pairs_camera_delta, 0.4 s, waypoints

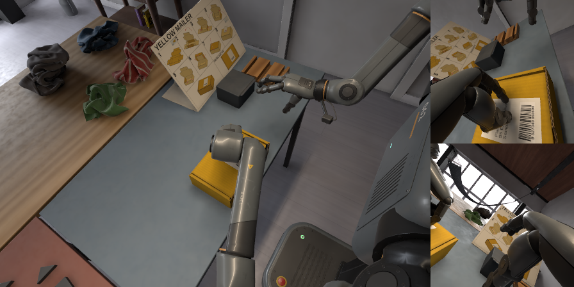R 188 -145 829, -47 23 85, -76 -59 -26, 96, tips 17 -13 122, 29 101 125, 6 107 125, -13 41 66. L 64 16 829, 9 52 85, -5 86 -51, 5, tips 17 -31 123, 25 -62 125, 6 -44 75, -13 -40 67. Base. Camera 794, -10 -55 -83

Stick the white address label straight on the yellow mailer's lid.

R: position x=+0 y=+0 z=+1 rotation rx=+0.0 ry=+0.0 rz=+0.0 thumb thumb_x=+0 thumb_y=+1 thumb_z=+0 index index_x=+1 index_y=+4 index_z=-2 middle middle_x=+0 middle_y=+0 middle_z=+0 ring ring_x=+0 ring_y=+0 ring_z=+0 | L: position x=-18 y=-16 z=-4 rotation rx=-0.1 ry=+0.1 rz=-0.1 grip=+1 thumb thumb_x=+0 thumb_y=+1 thumb_z=+0 index index_x=-1 index_y=+0 index_z=+0 middle middle_x=+0 middle_y=+0 middle_z=+0 | base forward=+0 left=+0 turn_left=+0.0
